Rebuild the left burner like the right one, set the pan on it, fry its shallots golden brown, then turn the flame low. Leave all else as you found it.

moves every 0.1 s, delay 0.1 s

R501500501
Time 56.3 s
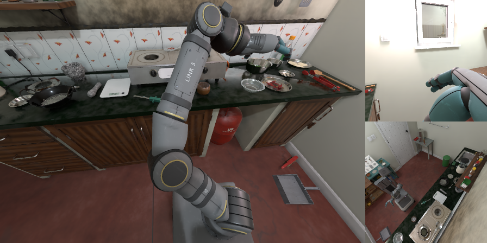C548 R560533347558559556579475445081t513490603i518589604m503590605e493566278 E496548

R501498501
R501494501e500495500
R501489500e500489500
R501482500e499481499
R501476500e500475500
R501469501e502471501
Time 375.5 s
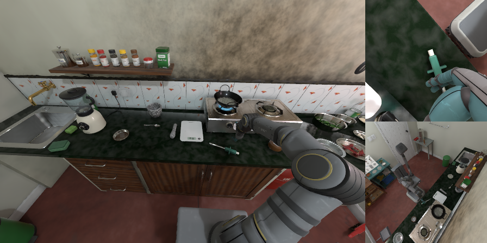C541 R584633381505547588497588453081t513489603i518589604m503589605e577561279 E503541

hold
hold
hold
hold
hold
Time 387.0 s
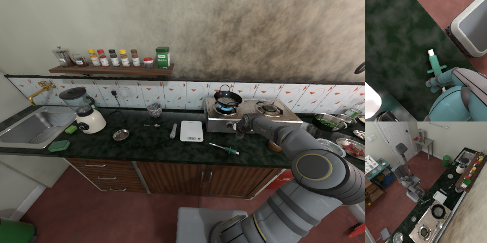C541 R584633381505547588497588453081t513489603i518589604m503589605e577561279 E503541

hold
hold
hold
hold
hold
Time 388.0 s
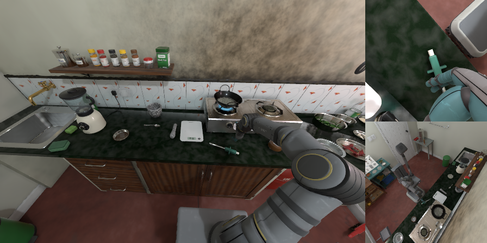C541 R584633381505547588497588453081t513489603i518589604m503589605e577561279 E503541

hold
hold
hold
hold
hold
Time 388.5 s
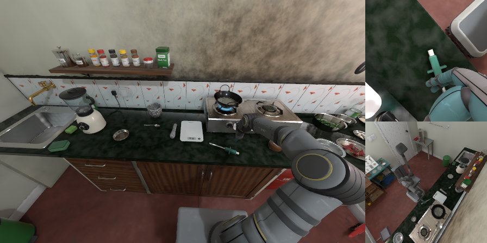C541 R584633381505547588497588453081t513489603i518589604m503589605e577561279 E503541

hold
hold
hold
hold
hold
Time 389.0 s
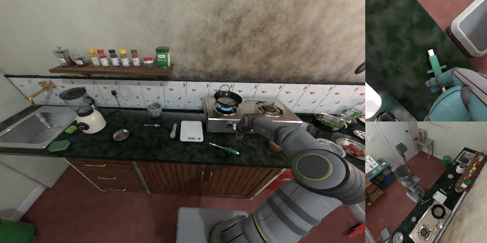C541 R584633381505547588497588453081t513489603i518589604m503589605e577561279 E503541

hold
hold
hold
hold
hold
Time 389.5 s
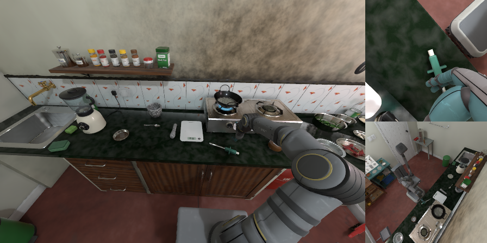C541 R584633381505547588497588453081t513489603i518589604m503589605e577561279 E503541

hold
hold
hold
hold
hold
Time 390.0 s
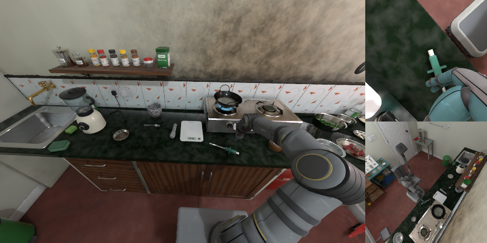C541 R584633381505547588497588453081t513489603i518589604m503589605e577561279 E503541

hold
hold
hold
hold
hold
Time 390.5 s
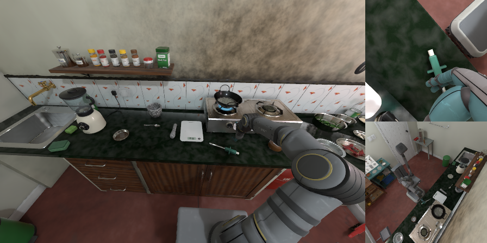C541 R584633381505547588497588453081t513489603i518589604m503589605e577561279 E503541

hold
hold
hold
hold
hold
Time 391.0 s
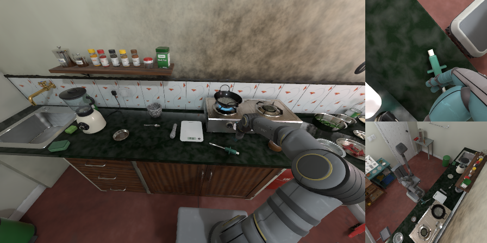C541 R584633381505547588497588453081t513489603i518589604m503589605e577561279 E503541

hold
hold
hold
hold
hold
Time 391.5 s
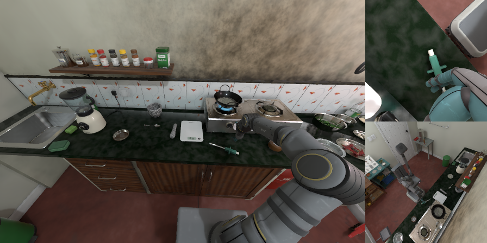C541 R584633381505547588497588453081t513489603i518589604m503589605e577561279 E503541

hold
hold
hold
hold
hold
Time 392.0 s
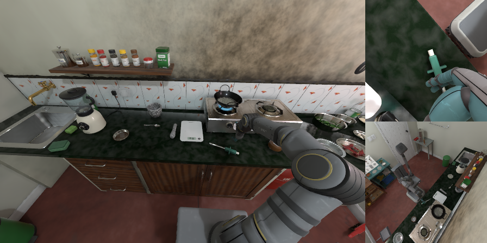C541 R584633381505547588497588453081t513489603i518589604m503589605e577561279 E503541

hold
hold
hold
hold
hold
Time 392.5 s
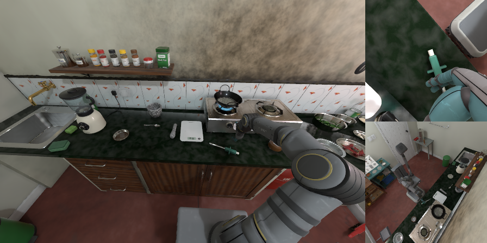C541 R584633381505547588497588453081t513489603i518589604m503589605e577561279 E503541

hold
hold
hold
hold
hold
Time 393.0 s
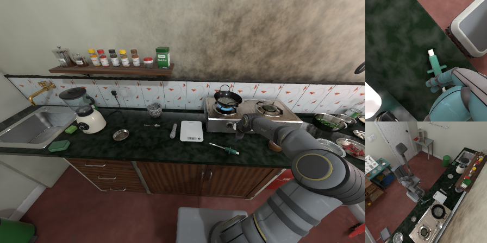C541 R584633381505547588497588453081t513489603i518589604m503589605e577561279 E503541

hold
hold
hold
hold
hold
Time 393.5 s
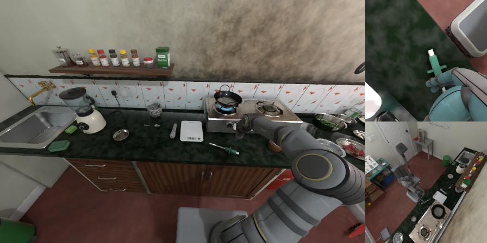C541 R584633381505547588497588453081t513489603i518589604m503589605e577561279 E503541

hold
hold
hold
hold
hold
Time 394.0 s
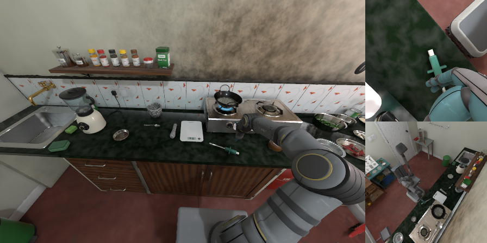C541 R584633381505547588497588453081t513489603i518589604m503589605e577561279 E503541

hold
hold
hold
hold
hold
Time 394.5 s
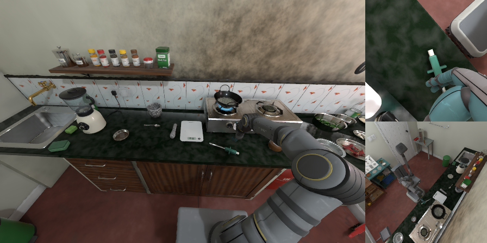C541 R584633381505547588497588453081t513489603i518589604m503589605e577561279 E503541

hold
hold
hold
hold
hold
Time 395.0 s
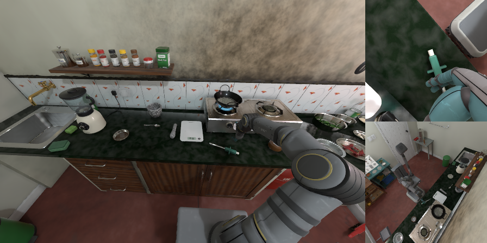C541 R584633381505547588497588453081t513489603i518589604m503589605e577561279 E503541

hold
hold
hold
hold
hold
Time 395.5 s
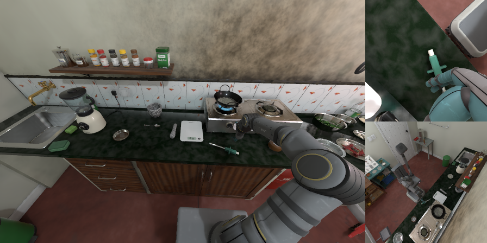C541 R584633381505547588497588453081t513489603i518589604m503589605e577561279 E503541

hold
hold
hold
hold
hold
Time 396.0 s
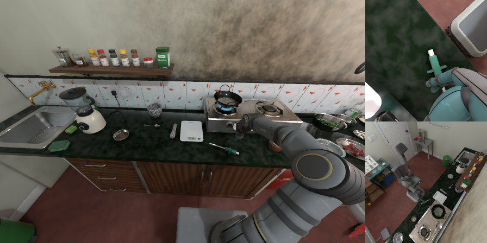C541 R584633381505547588497588453081t513489603i518589604m503589605e577561279 E503541

hold
hold
hold
hold
hold
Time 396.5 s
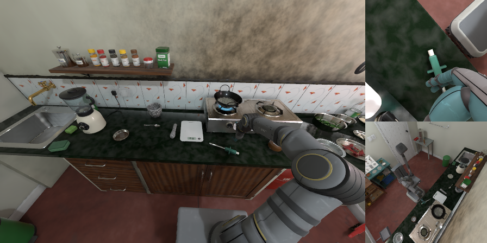C541 R584633381505547588497588453081t513489603i518589604m503589605e577561279 E503541

hold
hold
hold
hold
hold
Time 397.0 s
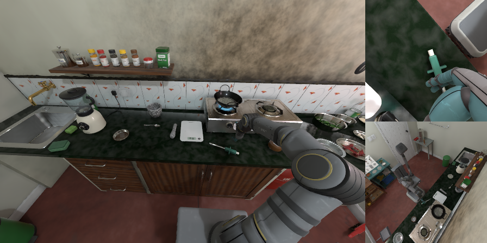C541 R584633381505547588497588453081t513489603i518589604m503589605e577561279 E503541

hold
hold
hold
hold
hold
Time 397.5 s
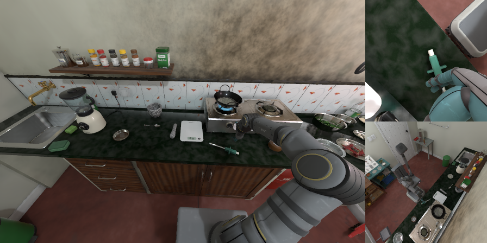C541 R584633381505547588497588453081t513489603i518589604m503589605e577561279 E503541

hold
hold
hold
hold
hold
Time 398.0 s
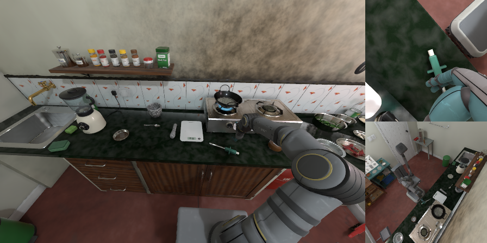C541 R584633381505547588497588453081t513489603i518589604m503589605e577561279 E503541

hold
hold
hold
hold
hold
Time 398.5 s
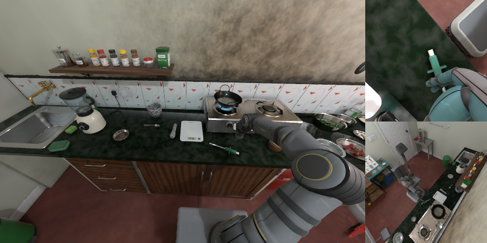C541 R584633381505547588497588453081t513489603i518589604m503589605e577561279 E503541

hold
hold
hold
hold
hold
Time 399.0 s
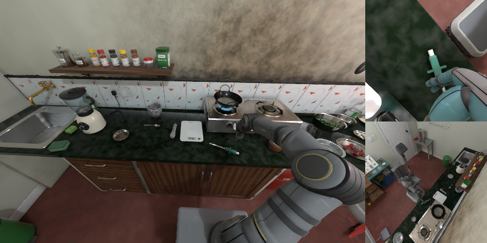C541 R584633381505547588497588453081t513489603i518589604m503589605e577561279 E503541

hold
hold
hold
hold
hold
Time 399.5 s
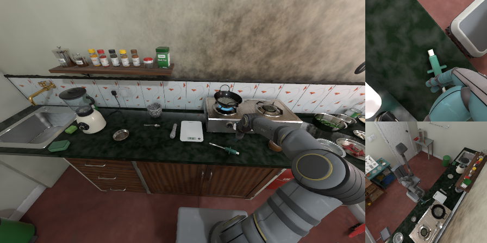C541 R584633381505547588497588453081t513489603i518589604m503589605e577561279 E503541

hold
hold
hold
hold
hold
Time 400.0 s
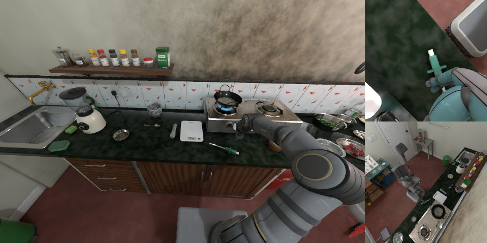C541 R584633381505547588497588453081t513489603i518589604m503589605e577561279 E503541

hold
hold
hold
hold
hold
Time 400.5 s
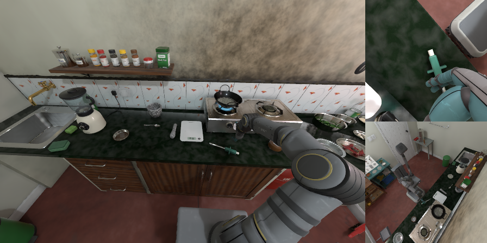C541 R584633381505547588497588453081t513489603i518589604m503589605e577561279 E503541

hold
hold
hold
hold
hold
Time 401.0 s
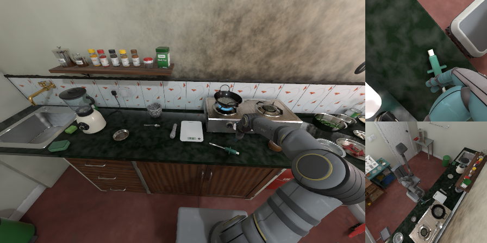C541 R584633381505547588497588453081t513489603i518589604m503589605e577561279 E503541

hold
hold
hold
hold
hold
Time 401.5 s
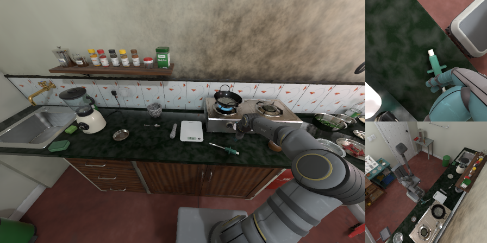C541 R584633381505547588497588453081t513489603i518589604m503589605e577561279 E503541

hold
hold
hold
hold
hold
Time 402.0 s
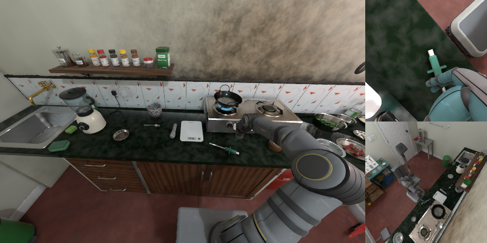C541 R584633381505547588497588453081t513489603i518589604m503589605e577561279 E503541

hold
hold
hold
hold
hold
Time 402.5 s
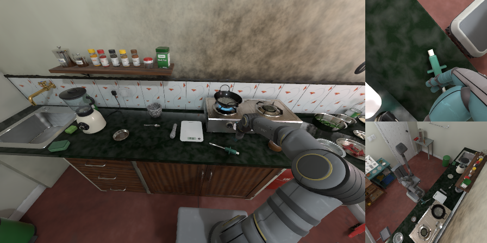C541 R584633381505547588497588453081t513489603i518589604m503589605e577561279 E503541

hold
hold
hold
hold
hold
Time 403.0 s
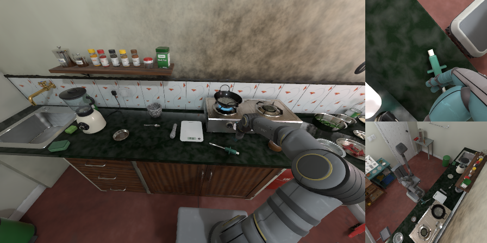C541 R584633381505547588497588453081t513489603i518589604m503589605e577561279 E503541

hold
hold
hold
hold
hold
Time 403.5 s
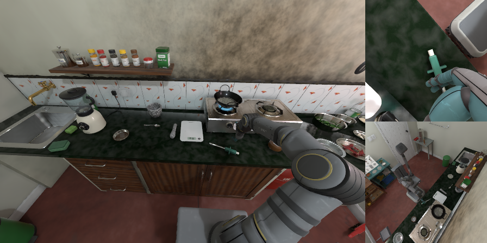C541 R584633381505547588497588453081t513489603i518589604m503589605e577561279 E503541

hold
hold
hold
hold
hold
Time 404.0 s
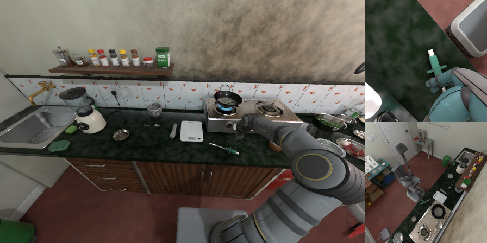C541 R584633381505547588497588453081t513489603i518589604m503589605e577561279 E503541

hold
hold
hold
hold
hold
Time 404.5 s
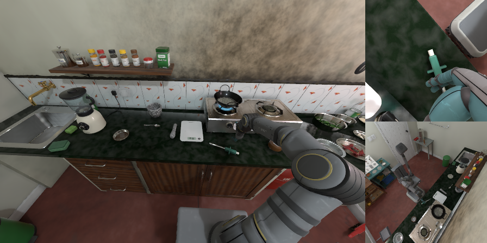C541 R584633381505547588497588453081t513489603i518589604m503589605e577561279 E503541

hold
hold
hold
hold
hold
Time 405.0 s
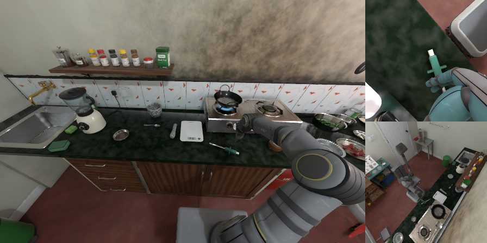C541 R584633381505547588497588453081t513489603i518589604m503589605e577561279 E503541

hold
hold
hold
hold
hold
